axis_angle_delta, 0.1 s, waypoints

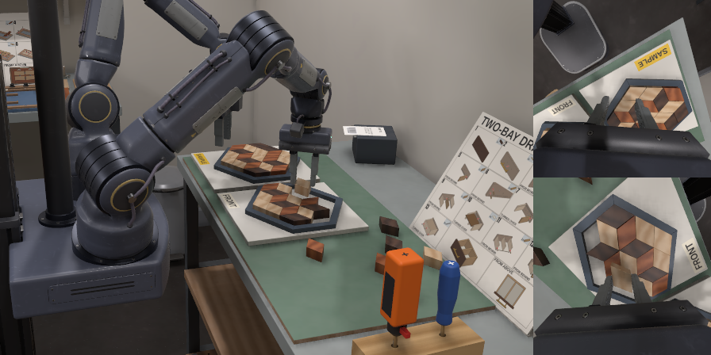R 502 17 89, -1 0 -100, -87 50 0, 33. L 383 268 114, 0 0 -100, 56 83 0, 46. Base. Camera -65 -1374 707, 30 87 -38, 95 -32 3

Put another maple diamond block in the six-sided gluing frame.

right position: 0.5 3.1 -0.7; rotation: 0.45 -0.89 -0.02 0.4; gripper: 2.7
left position: 0.0 0.0 0.0; rotation: 0.16 0.06 -0.98 0.6
base: 0.1 0.1 0.0
